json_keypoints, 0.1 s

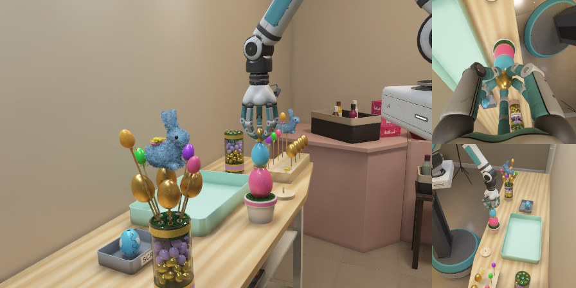R 461 -282 281, 0 -1 -100, -1 100 -1, 27, tips 0 -21 146, 20 -7 146, 13 18 146, -13 18 146, -21 -6 146. Base. Camera 462 848 507, 12 -97 -22, -99 -11 -4
{"arm": {"points": [460.8, -280.7, 401.3, 461.0, -305.2, 281.5, 460.5, -258.0, 281.2], "thumb": [0.0, -21.0, 146.5], "index": [19.9, -6.9, 146.3], "middle": [13.0, 17.8, 146.1], "ring": [-12.6, 17.7, 146.0], "little": [-20.6, -6.0, 146.1]}, "base": [0.0, 0.0, 0.000]}

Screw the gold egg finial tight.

{"arm": {"points": [461.3, -280.5, 399.4, 453.7, -296.0, 279.5, 467.8, -266.5, 279.3], "thumb": [0.0, -4.7, 138.0], "index": [-1.5, 0.1, 133.8], "middle": [0.0, -0.1, 134.1], "ring": [0.3, 0.7, 134.1], "little": [0.8, -0.6, 133.7]}}
